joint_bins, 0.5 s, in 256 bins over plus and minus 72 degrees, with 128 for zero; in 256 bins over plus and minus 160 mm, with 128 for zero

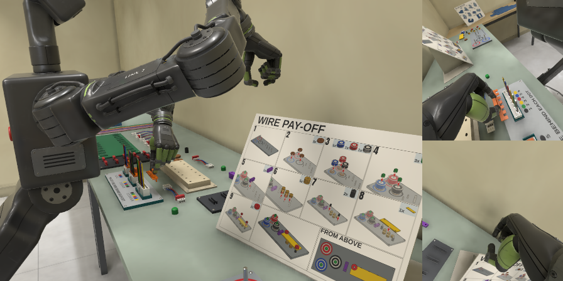R joints 113 47 -80 103 -100 92 -125, 503 -194 327, 0 0 -100, 100 0 0, 7, tips 17 31 107, 18 62 108, 7 44 74, -10 40 66, -21 39 60. L joints 90 47 -101 125 112 -49 -17, 275 53 84, -31 0 -95, -1 100 0, 7, tips 15 -30 124, 16 -60 125, 6 -46 63, -10 -43 56, -22 -41 51. Torso joints 356. Base. Camera 10 -964 424, 40 88 -24, 91 -42 -5

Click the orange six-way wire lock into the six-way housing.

128 128 128 128 128 128 128 20 128 128 128 128 128 128 128 128 128 128 128 128 128 128 128 127 129 126 133 123 131 132 0 128 128 128 128 128 128 128 128 128 128 128 128 128 128 128 128 128 128 128
